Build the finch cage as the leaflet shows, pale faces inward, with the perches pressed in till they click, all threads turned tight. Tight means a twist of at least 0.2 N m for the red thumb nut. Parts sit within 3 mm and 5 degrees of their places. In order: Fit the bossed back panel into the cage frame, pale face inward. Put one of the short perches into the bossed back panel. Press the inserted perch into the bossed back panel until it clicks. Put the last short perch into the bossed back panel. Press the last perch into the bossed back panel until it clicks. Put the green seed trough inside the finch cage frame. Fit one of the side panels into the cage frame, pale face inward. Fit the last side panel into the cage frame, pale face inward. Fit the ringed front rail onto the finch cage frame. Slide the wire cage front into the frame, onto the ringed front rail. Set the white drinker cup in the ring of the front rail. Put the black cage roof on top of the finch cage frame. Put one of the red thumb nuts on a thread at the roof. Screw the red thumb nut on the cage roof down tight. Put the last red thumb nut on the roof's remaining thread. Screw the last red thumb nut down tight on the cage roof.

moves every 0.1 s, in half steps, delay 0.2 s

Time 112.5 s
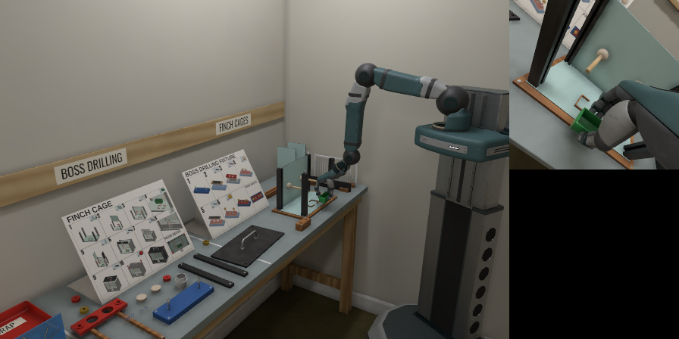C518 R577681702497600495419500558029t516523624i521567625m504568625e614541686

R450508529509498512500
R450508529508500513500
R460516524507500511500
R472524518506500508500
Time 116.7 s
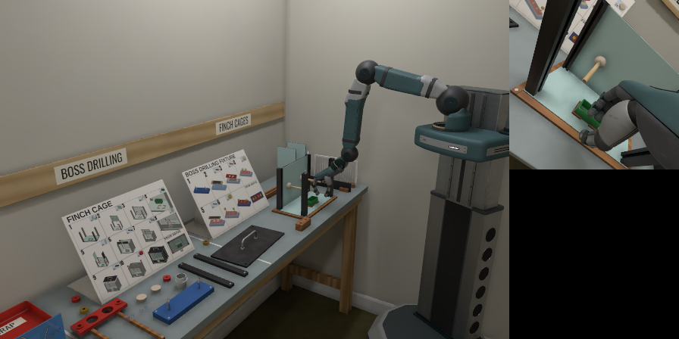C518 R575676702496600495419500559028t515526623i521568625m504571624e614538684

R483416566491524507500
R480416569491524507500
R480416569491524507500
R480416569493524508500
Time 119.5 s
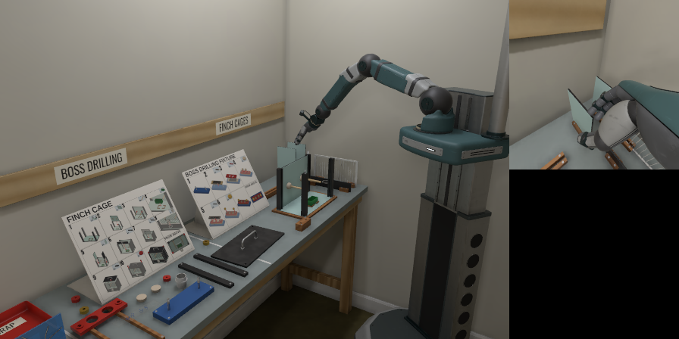C518 R553636785445584496511512599035t515522625i521571625m504572625e620533702

B565494433
B562494438
B556495446
B547496456
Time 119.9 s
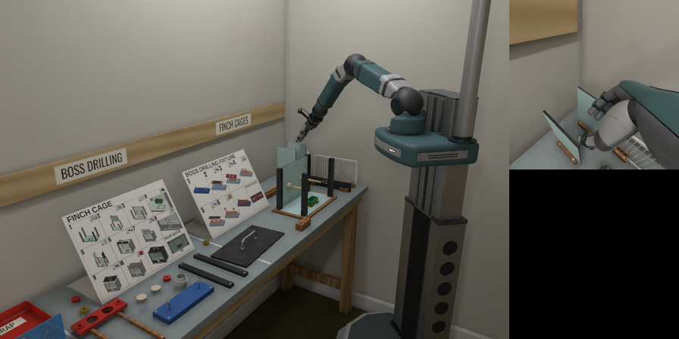C518 R557636801446584507530512594035t515522625i521571625m504572625e606533706

R502500500 B537496467
B525497479
R502498498 B512497493
R500498498
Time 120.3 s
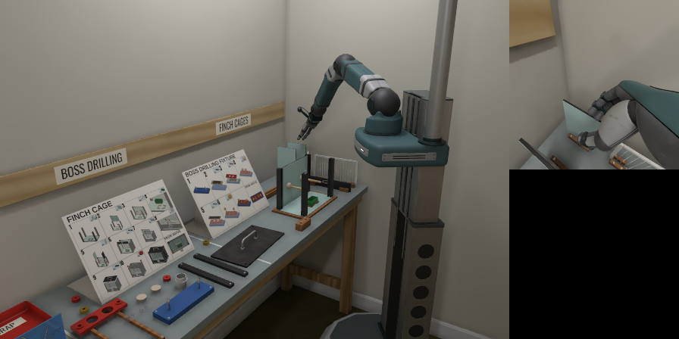C518 R561636811447584514543512590035t515522625i521571625m504572625e596533711

hold
R502500500
hold
hold
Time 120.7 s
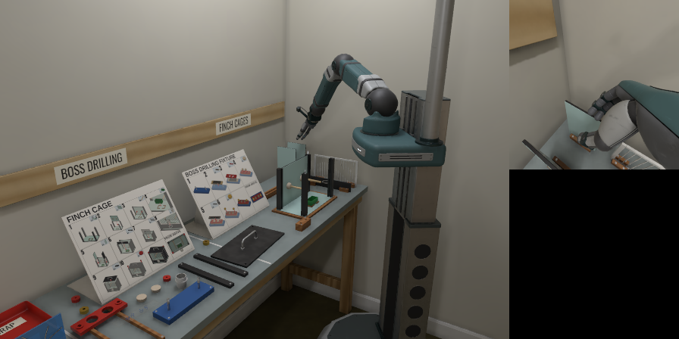C518 R559636810447583514542512590035t515522625i521571625m504572625e594533711

hold
hold
hold
hold
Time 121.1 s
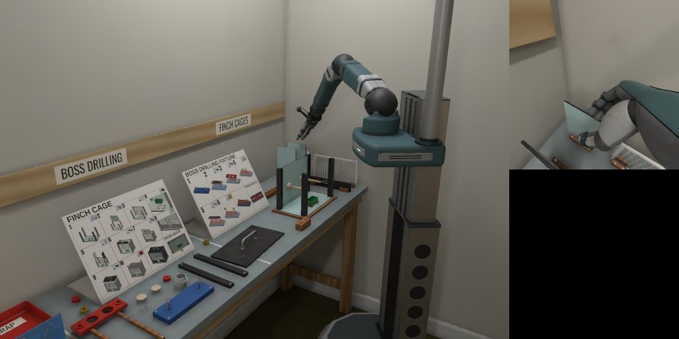C518 R559636811447584514543512590035t515522625i521571625m504572625e594533711

R503486520 B500500500
R504474540500502500500
R507482560500504500500
R508500568502504502500
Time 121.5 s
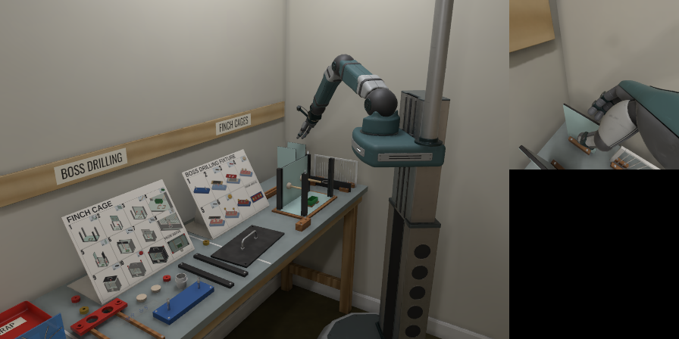C518 R560634814447584514543512589035t515522625i521571625m504572625e594533711

R507514560
R506520544502502500500
R503514524
R503506508
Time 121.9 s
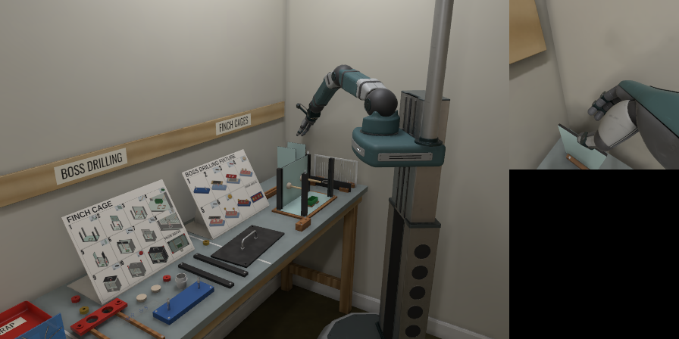C518 R560634826447583516545512588035t515522625i521571625m504572625e595544715

hold
hold
Rt500493500i500492500m500493500
Rt500485500i500483498m501483496
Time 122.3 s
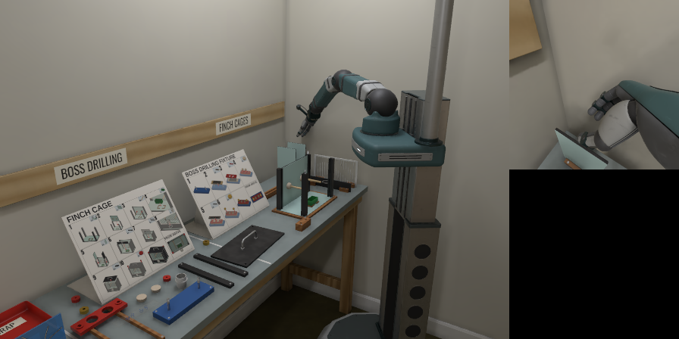C518 R561636828447583516545512588035t515522625i521571625m504572625e596550716

Ri500483496m501483495
Ri499482495m501483494
Ri499489496m500489496
hold
